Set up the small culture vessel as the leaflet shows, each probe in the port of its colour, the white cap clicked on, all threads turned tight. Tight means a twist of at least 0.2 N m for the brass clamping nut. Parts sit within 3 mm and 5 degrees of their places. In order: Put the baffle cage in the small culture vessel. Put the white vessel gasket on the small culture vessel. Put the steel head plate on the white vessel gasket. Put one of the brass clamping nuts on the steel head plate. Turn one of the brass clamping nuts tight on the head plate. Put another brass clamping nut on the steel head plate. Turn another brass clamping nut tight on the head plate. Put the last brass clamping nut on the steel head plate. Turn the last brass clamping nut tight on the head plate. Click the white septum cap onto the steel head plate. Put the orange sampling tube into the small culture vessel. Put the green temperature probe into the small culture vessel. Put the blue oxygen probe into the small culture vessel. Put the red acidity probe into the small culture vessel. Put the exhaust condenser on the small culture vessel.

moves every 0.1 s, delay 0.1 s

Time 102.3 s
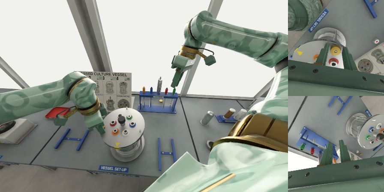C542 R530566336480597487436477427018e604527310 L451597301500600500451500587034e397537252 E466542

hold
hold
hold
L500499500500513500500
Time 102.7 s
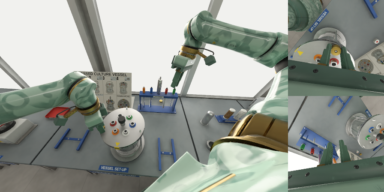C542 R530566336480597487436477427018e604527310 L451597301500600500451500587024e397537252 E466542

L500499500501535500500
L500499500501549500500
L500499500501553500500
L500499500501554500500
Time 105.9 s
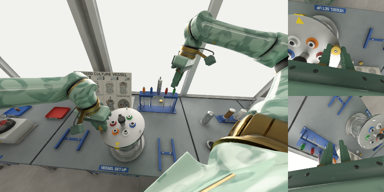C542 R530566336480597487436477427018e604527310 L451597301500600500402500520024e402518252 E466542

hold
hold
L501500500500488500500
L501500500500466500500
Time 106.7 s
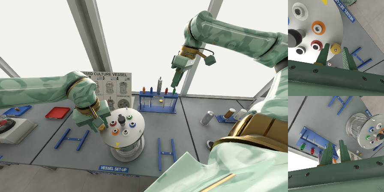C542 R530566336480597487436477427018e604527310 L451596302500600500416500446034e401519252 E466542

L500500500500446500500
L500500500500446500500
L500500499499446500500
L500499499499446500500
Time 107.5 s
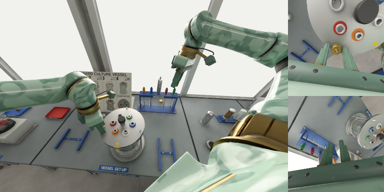C542 R530566336480597487436477427018e604527310 L451596301501600500570499428034e400523252 E466542

L500499500500446501500e497509500
L500500499499446500500
L500500499500446500500
L500500500500446500500
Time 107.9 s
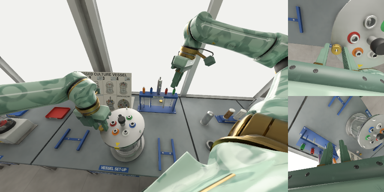C542 R530566336480597487436477427018e604527310 L451597302500600500600500493034e399526252 E466542

L500500500500446500500
L500500499499446500500
L500499499499446500500
L500500500500446501500
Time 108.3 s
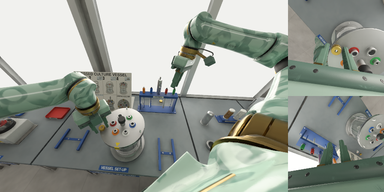C542 R530566336480597487436477427018e604527310 L451597302501600500572499569034e398530252 E466542

L500500500500446501500
L500500499499446500500
L500500499499446500500
L500499500500446500500
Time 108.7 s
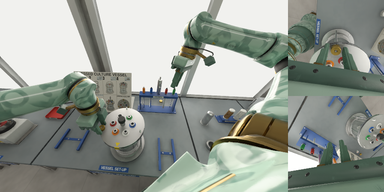C542 R530566336480597487436477427018e604527310 L451597302500600500487500599034e397535252 E466542

L501500500500459500500
L500500499500481500500
hold
hold
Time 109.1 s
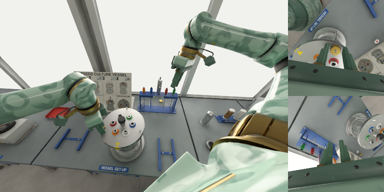C542 R530566336480597487436477427018e604527310 L451597302501600500451500587034e396537252 E466542

L501500500500501500466
hold
L500499500
hold
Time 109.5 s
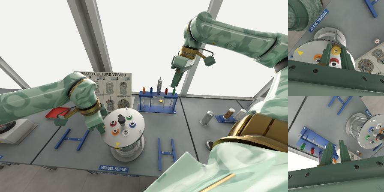C542 R530566336480597487436477427018e604527310 L451597302501600500451500587024e396537253 E466542

L499499500500512500500
L500499500500534500500
L500499500501549500500
L500499500501554500500
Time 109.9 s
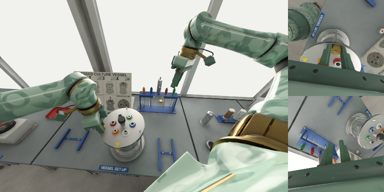C542 R530566336480597487436477427018e604527310 L451597302501600500483500599024e397536253 E466542

L500499500501554500500
L500499500501554500500
L500499500501554500500
L500499500501554500500
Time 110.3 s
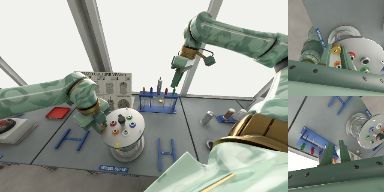C542 R530566336480597487436477427018e604527310 L451597302500600500562500578024e398531253 E466542

L499499499501554500500
L499499499501554500500
L499499499501554500500
L499499499501554500500
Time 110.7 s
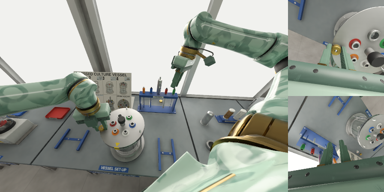C542 R530566336480597487436477427018e604527310 L451597302500600500600500507024e398527252 E466542

L499499499500554500500
L499498499500554500500
L499498500500554500500
L499499500501555500500
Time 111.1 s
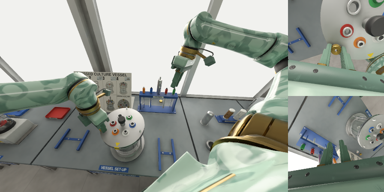C542 R530566336480597487436477427018e604527310 L451597301500600500572500431024e399524253 E466542

L499499500501555499500
L499499500500554500500
L499499500500555500500
L500499500500555500500
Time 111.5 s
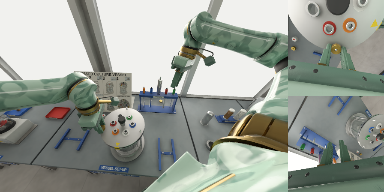C542 R530566336480597487436477427018e604527310 L451597302500600500497500400025e400522252 E466542

L501499500501554500500
L501499499500554499500
L500499499500555500500
L500500500501555500500
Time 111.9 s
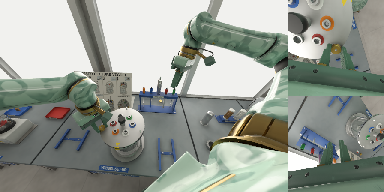C542 R530566336480597487436477427018e604527310 L451597302500600500418500443025e401519252 E466542

L500500499501555500500
L500500499500555500500
L499499499500542500500
L499499500500520500500
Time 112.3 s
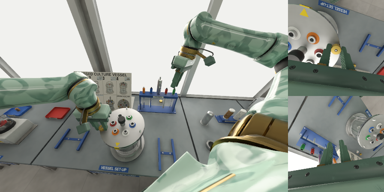C542 R530566336480597487436477427018e604527310 L451597302500600500401500515024e402518252 E466542

hold
hold
L499500499501500500510
hold
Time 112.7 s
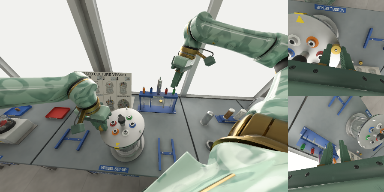C542 R530566336480597487436477427018e604527310 L451597302500600500402500520026e402518253 E466542

hold
L500499500
L500499500500496500500
L500499500499477500500
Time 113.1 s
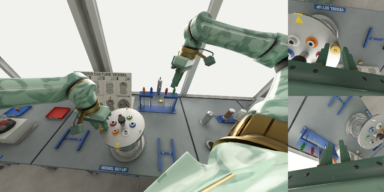C542 R530566336480597487436477427018e604527310 L451597302500600500402500519034e402518252 E466542

L500500500499456500500
L501500499500448500500
L500500499500446500500
L500499499500446500500
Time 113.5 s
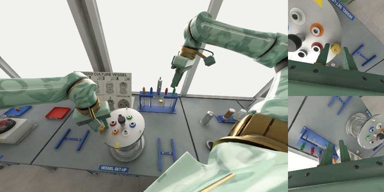C542 R530566336480597487436477427018e604527310 L451597302500600500410500456034e402519252 E466542

L500499499500446500500
L500500500499446500500
L500500500499446500500
L500500499500446500500
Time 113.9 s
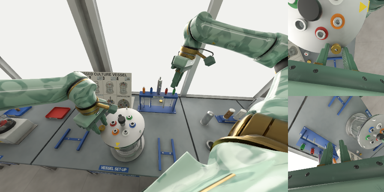C542 R530566336480597487436477427018e604527310 L451597302500600500473500404034e401520252 E466542

L500500499500446500500
L500499500500447500500
L500499500500447500500
L500500499499446500500
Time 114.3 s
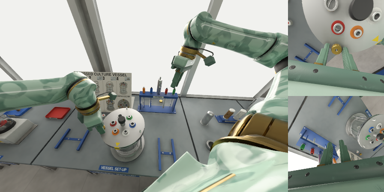C542 R530566336480597487436477427018e604527310 L451597302500600500552500415034e400522252 E466542

L500500499499446500500
L500500500500446501500e498509501
L500500499500446501500
L501499499500446500500
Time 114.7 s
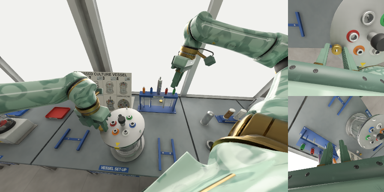C542 R530566336480597487436477427018e604527310 L451597302500600500598500482034e399525252 E466542

L501499500499446500500
L500500500499447500500
L500500500500447500500
L500500499500446501500
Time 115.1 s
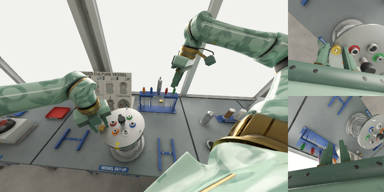C542 R530566336480597487436477427018e604527310 L451597302501600500573500568034e398529252 E466542

L500500499500446501500
L500500499500446500500
L500499500500450500500
L500500500499469500500
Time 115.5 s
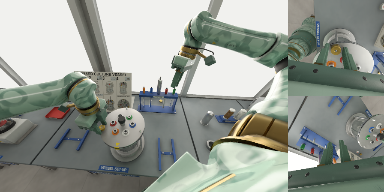C542 R530566336480597487436477427018e604527310 L451597301500600501510499599034e397532252 E466542

hold
L500500499500499500500
L500499499500500500466
hold
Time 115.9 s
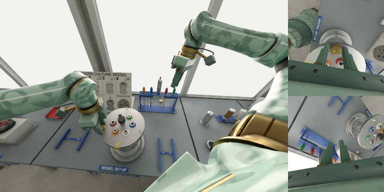C542 R530566336480597487436477427018e604527310 L451597301500600500492500600024e397533252 E466542

hold
hold
L500499500500504500500
L500499500501523500500
L500499500501544500500
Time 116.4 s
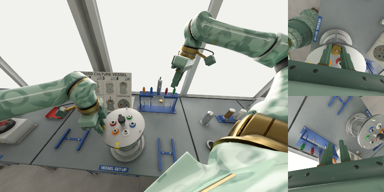C542 R530566336480597487436477427018e604527310 L451597301500600500494500600024e397533253 E466542

L500499500500553500500
L500499500500554500500
L500499499500555499500
L500500499500554500500
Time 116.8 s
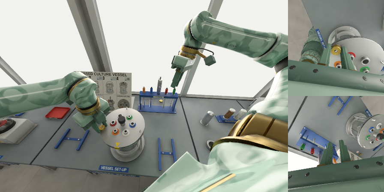C542 R530566336480597487436477427018e604527310 L451597302500600500563500578025e398529252 E466542

L500500499501554500500
L500500498500554500500
L500499499500555499500
L499499499500554499500
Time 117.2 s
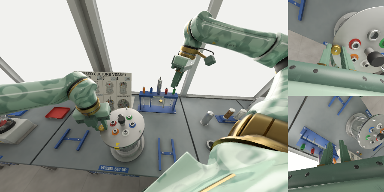C542 R530566336480597487436477427018e604527310 L451597302500600500600500506025e399526253 E466542

L499499499501554500500
L499499500501555500500
L499500500500555499500
L499500500500554500500
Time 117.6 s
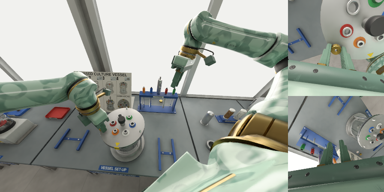C542 R530566336480597487436477427018e604527310 L451597302500600500564500423025e400523252 E466542

L499499500501554500500
L499499500501554500500
L500499500500555500500
L500500500500555500500
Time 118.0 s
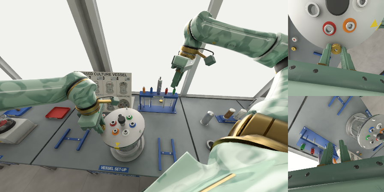C542 R530566336480597487436477427018e604527310 L451597301500600500497500400025e400521252 E466542

L500500500500554499500
L500499499500554500500
L500499499501555500500
L501500499501555500500
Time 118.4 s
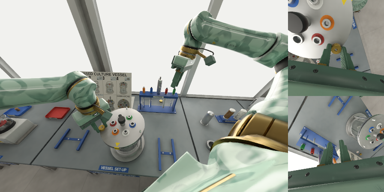C542 R530566336480597487436477427018e604527310 L451597302500600500424500435025e401519252 E466542

L500500499500554500500
L500499499500551500500
L499499499500531500500
L499500499500511500500
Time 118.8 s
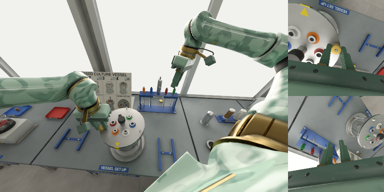C542 R530566336480597487436477427018e604527310 L451597302500600500401500510025e402518252 E466542

hold
hold
L499500500500500500510
hold
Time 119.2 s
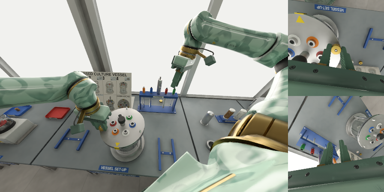C542 R530566336480597487436477427018e604527310 L451597302500600500402500520031e402518252 E466542

hold
hold
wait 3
R501500500
R503500502500500501500
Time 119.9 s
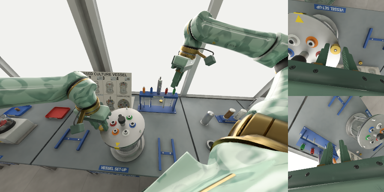C542 R530566336480597487436477427018e604527310 L451597302500600500402500520034e402518252 E466542

R504500503
R505501504501499501500e502499497
R506502505e504501496
R507502507501500501500e504505497 L500499499
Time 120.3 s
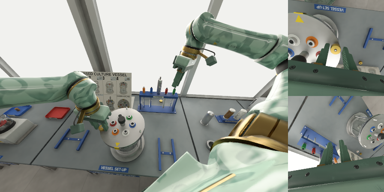C542 R532566337479597487437476426018e605528309 L451597302500600500402500520034e402518252 E466542

R509504508501499501500e503504497
R509504508502499501500e504504496
R509505509502499501500e504508497
R510506509501498501500e504508497
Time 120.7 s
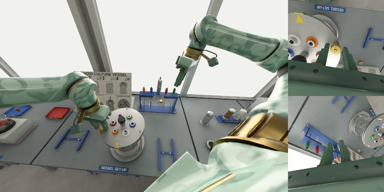C542 R536568341477597489438477425018e607530308 L451597302500600500402500520034e402518252 E466542

R509507509501497502500e503507497
R508508510501496502500e503509498
R508509510501496501500e501510501
R507510510502495501500e502510500
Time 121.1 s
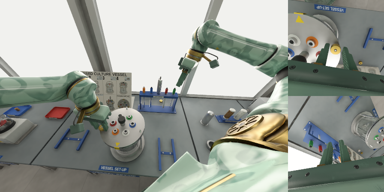C542 R540572346475596489443476421018e608534307 L451596302500600500402500520034e402518252 E466542

R505511509502494501500e500510502
R504511510502494501500e498509504
R502512509501493501500e497511505
R500511510502492500500
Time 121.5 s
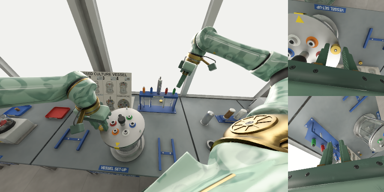C542 R542577350474596488451477416018e608538308 L451596301500600500402500520034e402518252 E466542

R499510510503491499500e494512508
R499509510503491499500e494504508
R498507510503491499500e494501508
R498507510503490498500e493500509
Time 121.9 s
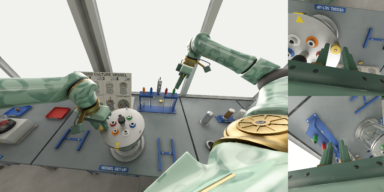C542 R541582356477597489465481408018e604544312 L451597302500600500402500520034e402518253 E466542

R499505511503490497500
R500504511504491496500e493498509
R501503511504492496500e495490507
R502500511504492496500
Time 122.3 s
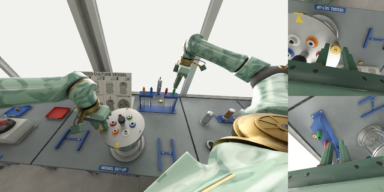C542 R541584360482598490477486404018e601543315 L451597302500600500402500520034e402518252 E466542

R503499510504492495500e495492506
R504499510504492495500e495488505 Le500500499
R505496510504494496500e496488504 Le500500499
R506496509503495495500e497492504
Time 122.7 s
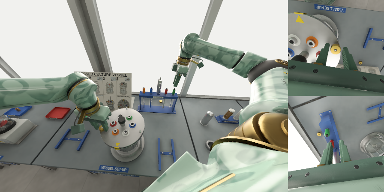C542 R542584365490599494488493401018e598540317 L451597302500600500402500520034e402518253 E466542

R506496508503495495500e496493503 Le500500499
R506496507503496496500e497493503
R506496506502497497500e498493501 Le500499499
R505497505502497497500e497494500
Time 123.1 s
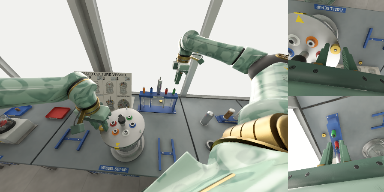C542 R545583369497600498494498400018e597536318 L451597302500600500402500520034e402518252 E466542

R504497504e499497500
R503497502501499499500e499497500
hold
hold
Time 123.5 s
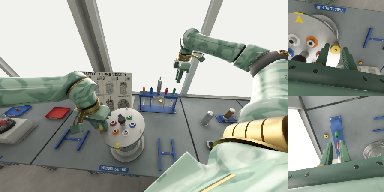C542 R546581371499600500497500400018e597533318 L451597302500600500402500520034e402518252 E466542

R500500500500500499500
hold
R500500500500500500500
R499500500500498500538 L500497499
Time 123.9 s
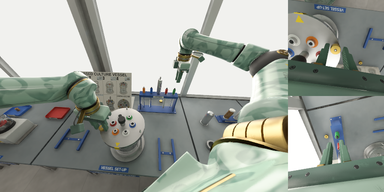C542 R546581371500600500497500400018e596533319 L451597302500600500402500520034e402518252 E466542

R496502506500493500500 L500488499
R492507514500486500500 L500478499
R487514521500478500500 L497475496501498499500
R483520527501473500500 L493476490501496498500
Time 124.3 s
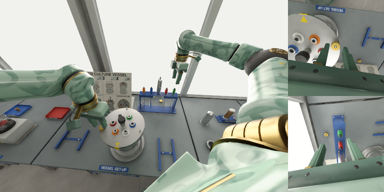C542 R544584375500600499513499401056e593533321 L451590301500600500402500519034e402515251 E466542

R481528529501471500500 L486479481502492497500
R482535528501471500500 L480481473502489495500
R484540524501475501500 L475479467502486494500
R487544520501479501500 L473478463502485493500
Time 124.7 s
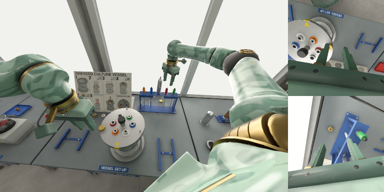C542 R535600389500600499557499418056e578538331 L442580290507600505400507503034e389509235 E466542

R491547515501484500500 L473477462502485493500
R494549511501489500500e479520507 L473478463502484493500
R496548507501493500500 L474479464501485493500
R498543504502496500500 L477481467500487493500
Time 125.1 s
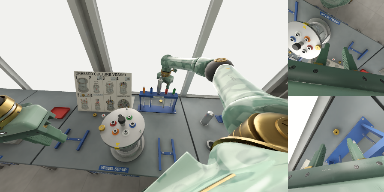C542 R532619394500600499571499429056e569545334 L431571276515598511403517483034e379509216 E466542

R500533502502498500500 L483485476500490495500
R500521501 L489490484500493496500
R500510500 L495495492
R500502500500500500500 L498499497499499500500
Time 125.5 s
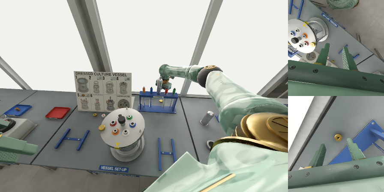C542 R531631395500600500573500431056e564552334 L424565267521597514408524470034e373512198 E466542

hold
hold
R500510497
R500521495
